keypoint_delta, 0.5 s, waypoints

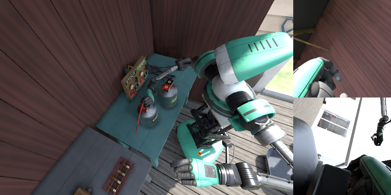R -131 859 535, -76 18 -63, 59 -23 -78, 1, tips 14 35 105, 19 59 109, 7 45 62, -10 43 56, -22 42 50. L 33 559 86, -82 57 6, 56 82 -5, 14, tips 17 -27 106, 17 -68 107, 7 -44 74, -10 -40 66, -22 -39 59. Base. Camera 1898, -9 81 58, 99 11 0

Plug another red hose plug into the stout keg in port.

R498509501504499497498501504t506520487i504476482m500500500r500500500l500500500 L500500500497496501502503501t500501500i500500500m500500500r500500500l501500499 B500500500
